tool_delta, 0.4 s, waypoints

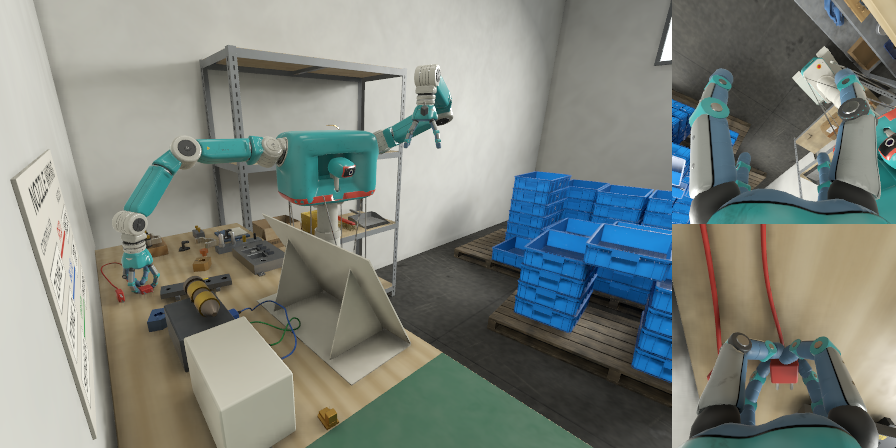R -628 498 925, -5 100 4, 100 5 5, 23, tips 0 -8 114, 2 0 110, 0 29 122, -28 0 122. L 296 77 1134, 0 100 0, -87 0 -49, 126, tips 0 73 123, 73 0 123, 0 -73 123, -73 0 123. Base. Camera 510, 0 30 95, 100 1 0

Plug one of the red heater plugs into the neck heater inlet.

R501500501500500500511t500483509i523500513m500495501r504500501 L500500500
